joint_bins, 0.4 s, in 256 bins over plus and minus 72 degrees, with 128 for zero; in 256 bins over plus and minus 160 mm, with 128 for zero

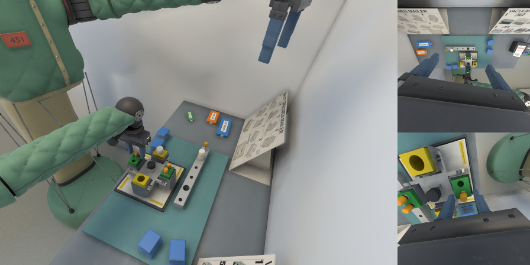R joints 75 28 -96 119 -108 86 -10, 570 38 131, 0 0 -100, -97 -23 0, 43. L joints 105 29 -81 73 98 -109 46, 912 158 609, 0 0 -100, 0 -100 0, 110. Torso joints 755. Base. Camera 1001 -279 740, -35 64 -68, 82 56 11

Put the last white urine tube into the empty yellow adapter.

131 126 131 126 133 131 128 100 128 128 128 128 128 128 128 255 128 128 128 128
